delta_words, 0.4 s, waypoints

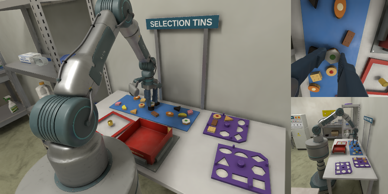R -39 555 925, -6 100 -6, -71 -8 -70, 38. Base. Camera 611, -5 48 88, 99 11 0

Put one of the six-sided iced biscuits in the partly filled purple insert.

R right 83 up 1 near 65 cw 4 close 3 B500500500
